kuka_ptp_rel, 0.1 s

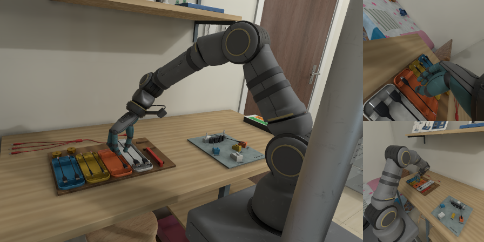R joints -13 30 6 94 41 54 -100, 454 238 67, 0 -1 -100, -7 100 -1, 11, tips 12 28 105, 20 51 106, 5 51 105. Torso joints 474. Base. Camera -179 476 409, 77 -54 -33, -55 -83 9

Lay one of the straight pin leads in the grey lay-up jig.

PTP_REL {A1 -2.35, A2 1.53, A3 -0.35, A4 -2.39, A5 -0.14, A6 -0.97, A7 2.62}
GRIP(10.7)
